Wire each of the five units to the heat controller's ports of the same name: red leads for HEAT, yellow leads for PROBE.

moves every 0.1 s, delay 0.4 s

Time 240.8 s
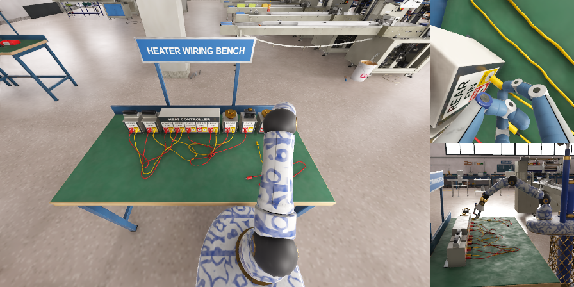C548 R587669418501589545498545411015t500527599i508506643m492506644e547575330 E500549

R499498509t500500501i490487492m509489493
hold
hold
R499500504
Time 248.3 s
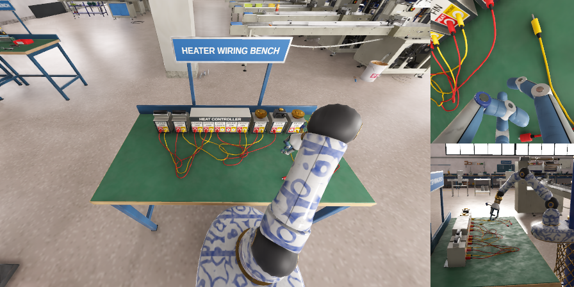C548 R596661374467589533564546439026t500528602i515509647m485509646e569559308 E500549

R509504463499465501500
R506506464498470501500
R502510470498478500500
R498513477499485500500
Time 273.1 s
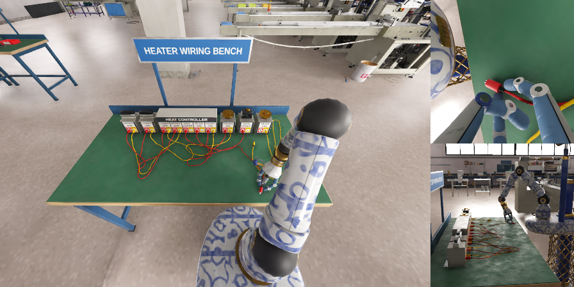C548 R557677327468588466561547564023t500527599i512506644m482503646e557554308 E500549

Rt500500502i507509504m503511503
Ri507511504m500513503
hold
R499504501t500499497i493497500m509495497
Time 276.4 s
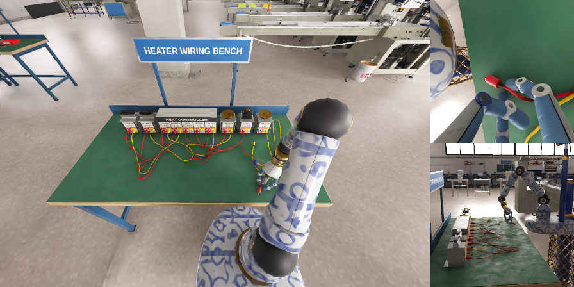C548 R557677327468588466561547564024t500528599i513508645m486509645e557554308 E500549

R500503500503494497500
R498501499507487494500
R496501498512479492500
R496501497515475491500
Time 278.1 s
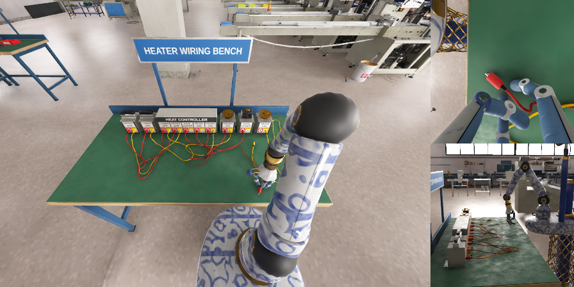C548 R556676326493598480536521591032t500528599i514516647m480513647e548545299 E500549

Ri495484497
Rt500500501i497495498
Ri501503501
Ri502506502m501501500
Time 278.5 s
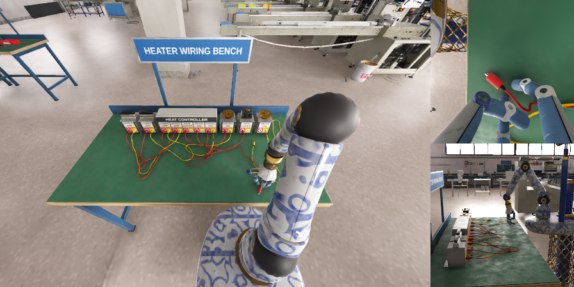C548 R556676327493598480536521591031t500528601i517512647m482512648e547545299 E500549

Ri502506501m499502500
Rt500500498m499503500
Ri501502500
hold
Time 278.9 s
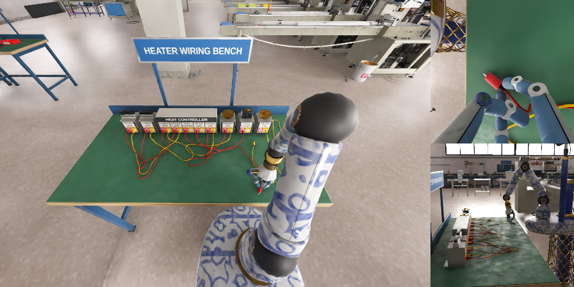C548 R555676327493598480536521591022t500528602i513504645m486506646e547545299 E500549

hold
hold
Rt500500501
Rt500500502
hold
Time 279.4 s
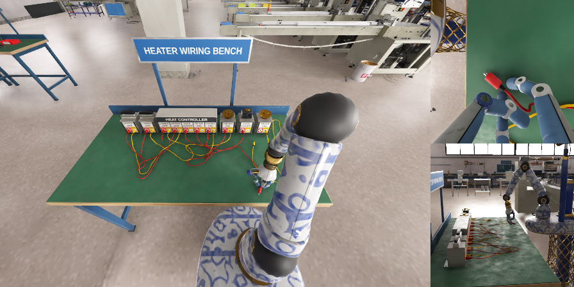C548 R555676327493598480536521591025t500528600i515508646m486508646e547545299 E500549

hold
R500498499
R500497499
R500497499
R500498499
R500498500
R500499500
hold
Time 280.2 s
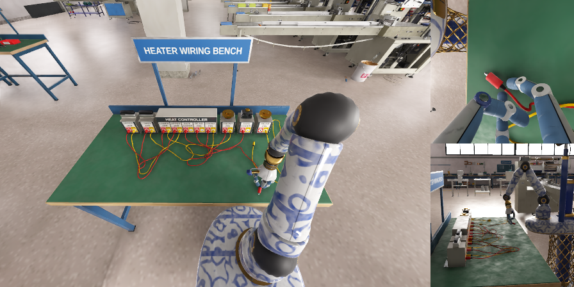C548 R555676326493598480536521591025t500528602i515508646m486508646e547545298 E500549

hold
Ri494496500m506496500
hold
Ri493496500m506496500
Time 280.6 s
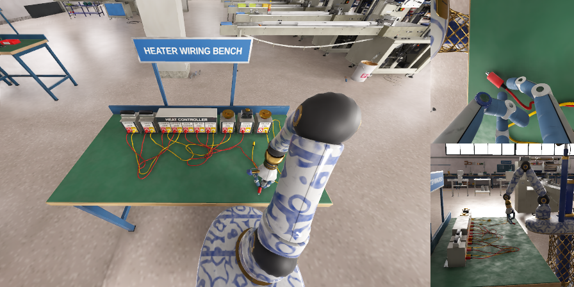C548 R555675326493598480536521591025t500528602i515508646m486508646e547545297 E500549

Ri494497499m506497499
Ri493496498m507496498
Ri489495496m510496497
Rt500499497i488496494m511497495
Ri485496492m514497494
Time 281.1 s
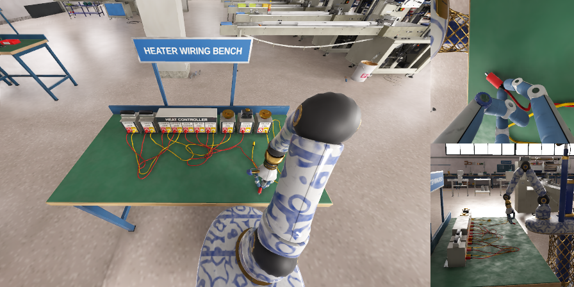C548 R555675326493598480536521591017t500528602i510505647m490505647e547545298 E500549

Ri485499492m516499492
Ri484500492m517500492
hold
hold
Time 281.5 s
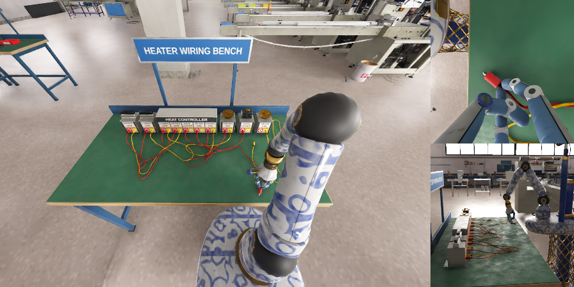C548 R555675326493598480536521591014t500528601i509502647m491502647e547545298 E500549

Rt500500501i493498495m507498495
Rt500501502i489495494m510495494
hold
Ri489497495m510497495
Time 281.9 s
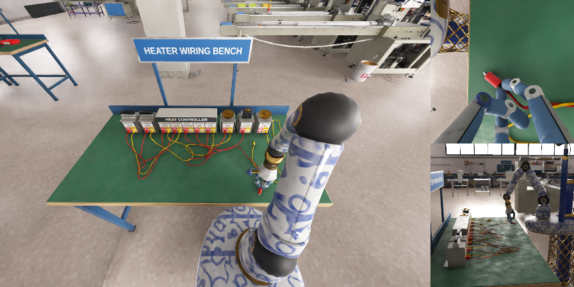C548 R555675326493598480536521591014t500527599i509503647m492503647e547545298 E500549

Rt500500498i490499495m510499495
Rt500499498i490499495m510499495
hold
hold
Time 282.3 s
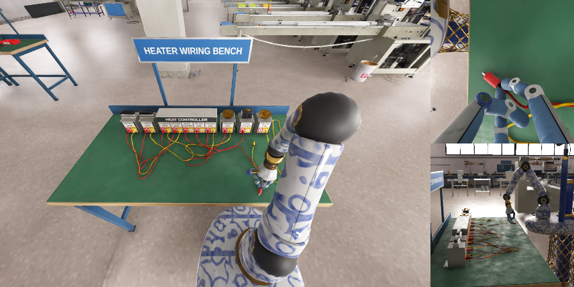C548 R555675326493598480536521591014t500528601i509501646m491501646e547545298 E500549

hold
R500493501
R501486502
R502475504500505500500
R503468507499510501500
R505463515499519501500
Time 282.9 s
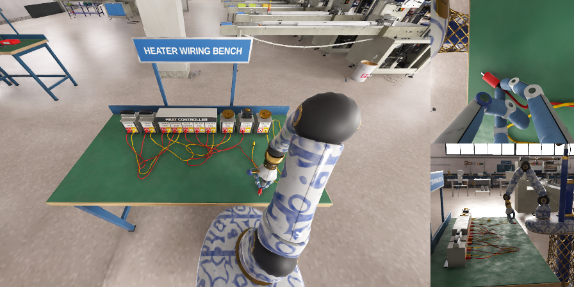C548 R555674326493598480536521591014t500527599i509501646m491501646e547544297 E500549

R508463524498527501500
R509468532498533502500
R510475535498536502500
R511483537498538503500
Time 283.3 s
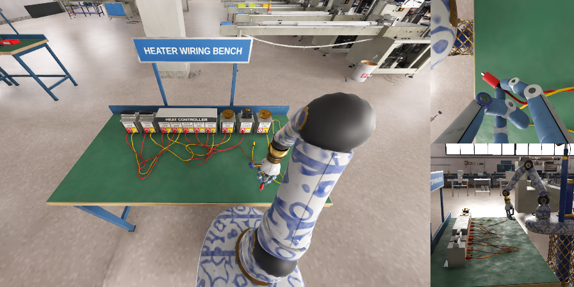C548 R557662330489598481549522585013t500527599i509501646m491501646e545541290 E500549

R511488537498539503500
R510492536499539503500
R509495535500540503500
R509499534501540502500
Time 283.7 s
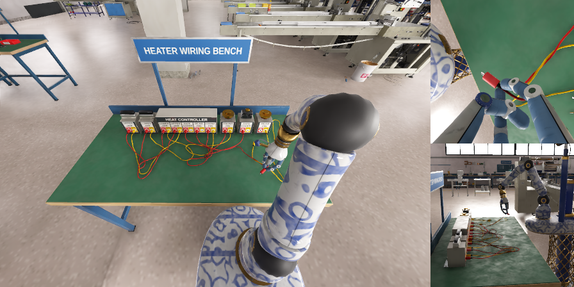C548 R560651344478597486582526550014t500527599i509501646m491501646e547542293 E500549

R510502535501540502500
R509505534502540503500
R509508534502540503500
R509510533503540502500
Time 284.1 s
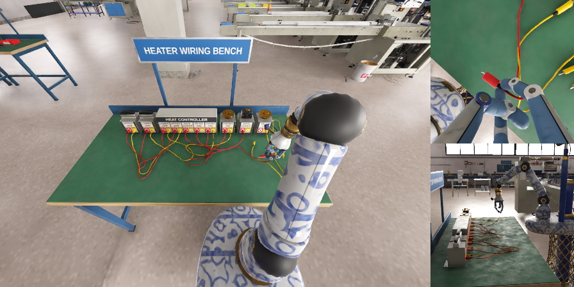C548 R564649359469595500595531497014t500527599i509501646m491501646e550546299 E500549

R509513533503540502500
R508515533503540501500
R508518534503539501500
R508520536504537500500
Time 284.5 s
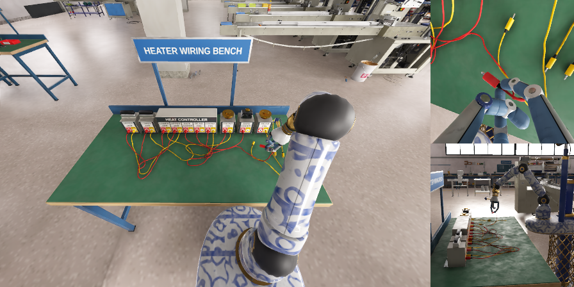C548 R568651374471594519577535447014t500527599i509501646m491501646e550549303 E500549

R508521538504535500500
R507521536504531499500
R505520534503525499500
R502518529502518499500
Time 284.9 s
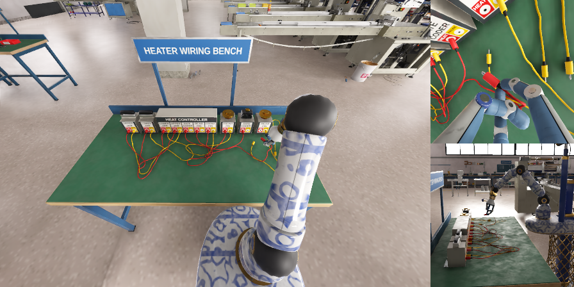C548 R572658389483592535537539416014t500527599i509501646m491501646e547553310 E500549

R501516525502512499500
R500513518501506499500
R500509511501502499500
R500505505
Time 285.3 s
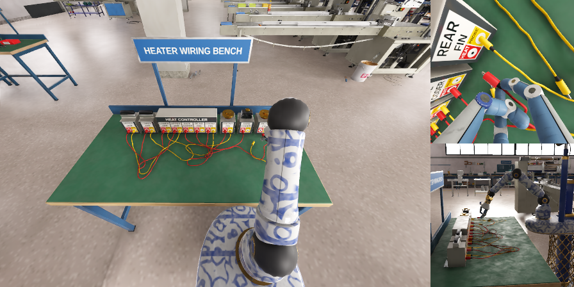C548 R575667403497591541504541409013t500527599i509501646m491501646e542562320 E500549

R500501502
hold
hold
R500499501
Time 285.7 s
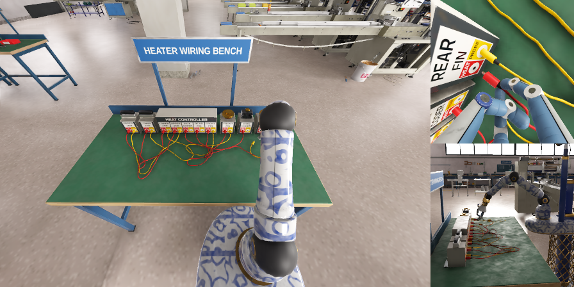C548 R575671408500591542499542409014t500527599i509501646m491501646e541567324 E500549

R499498503
R498498505
R498499507
R499499508
R500500507
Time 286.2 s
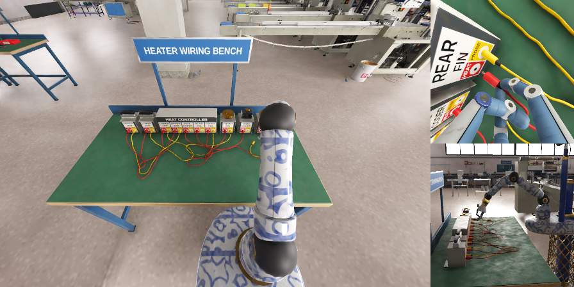C548 R575670409500591543499543409013t500527599i509501646m491501646e541567324 E500549

R500499506
R500499504
R500499503
R500500503
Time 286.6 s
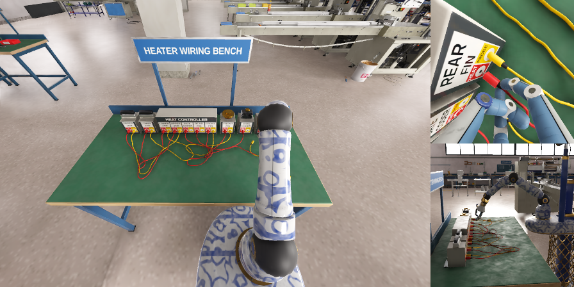C548 R575670412500591542499542409014t500527599i509501646m491501646e540569326 E500549

hold
hold
hold
hold
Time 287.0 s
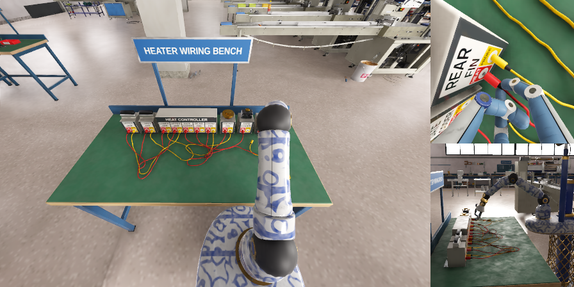C548 R575670413500591542499542409014t500527599i509502646m491502646e540570327 E500549

R500499504
R499499506501500500500
R499499508502500500500
R499498509503500500500
R500497510
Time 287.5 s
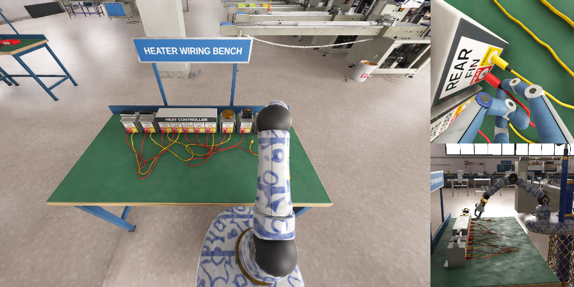C548 R575670413500591542499542409014t500527599i509503646m491503646e540570327 E500549

R500497511
R500499510
R500498509t500501502
R499498509i490491494m511491494
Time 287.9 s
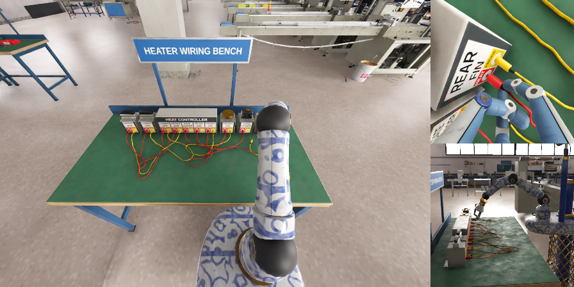C548 R574669415500590544499544410016t500527599i509506647m491506647e540571327 E500549

R499499508t500500499i491489494
Rm510488493
Ri490490493m511490493
hold
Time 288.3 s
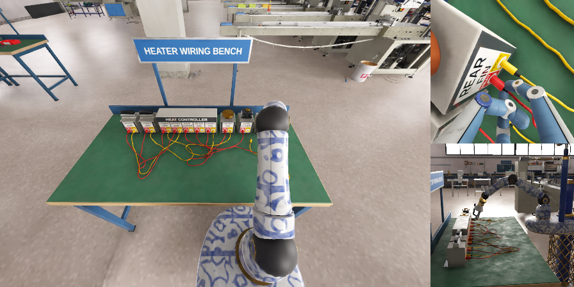C548 R575669418500590544499544410019t500528600i509509647m491509647e540572329 E500549

R500499507
R500500506
R500501503
R500501499
R500502496
R500502493
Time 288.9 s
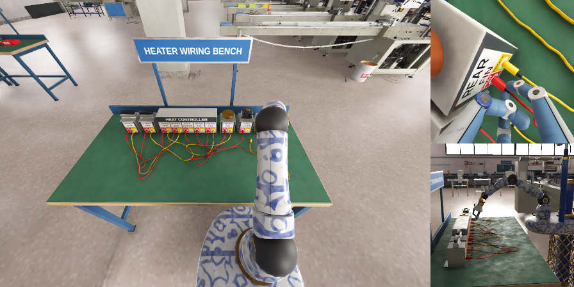C548 R574669418500590544499544410021t500527599i509511648m491511648e540573329 E500549

R500501493
R500501493i490497495m510498495
Ri490500495
Rm509501496
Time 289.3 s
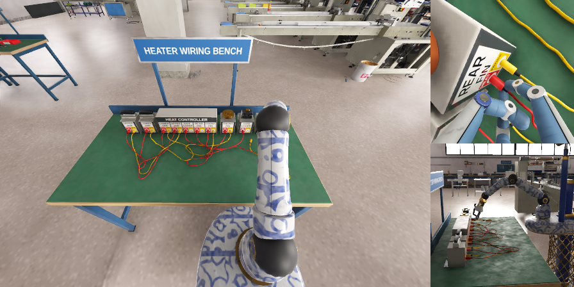C548 R574669416500590545499545410016t500527599i509505647m491505647e540571327 E500549

Ri490501495
Ri490499495m509500495
Rt500500501m509499495
hold
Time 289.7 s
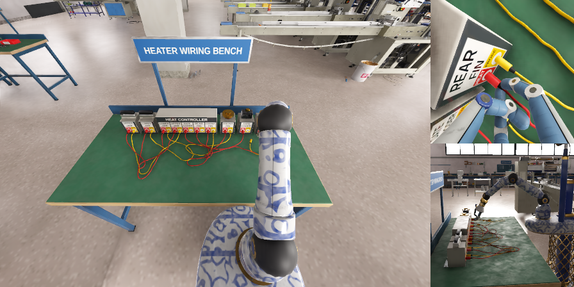C548 R574670414500589545499545411014t500527599i509501646m492501645e541570326 E500549

hold
hold
hold
R500499497
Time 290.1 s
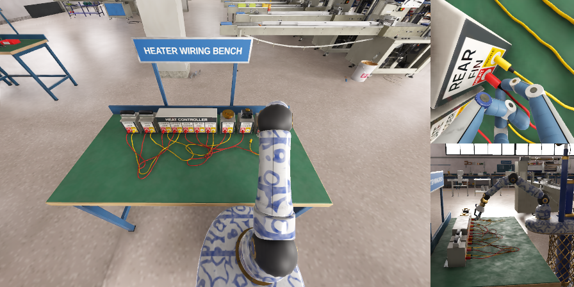C548 R574670414500589545499545411014t500527599i509501645m491501645e541570326 E500549

R500499495
R500500493
R500500493
R500499494
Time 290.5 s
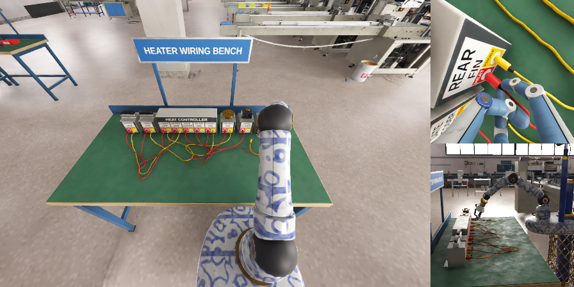C548 R574670414500589545499545411014t500527600i509501645m491501645e541569326 E500549

R500500494
hold
hold
hold
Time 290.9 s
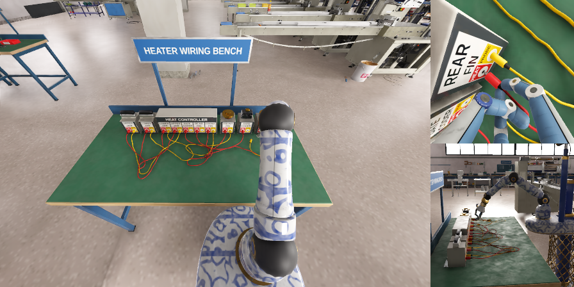C548 R574670411500589545499545411014t500528600i509501645m491501645e541567325 E500549

R501500501501500500500
R501501502503500500500
R500501504505499500500
R500500506505499500500
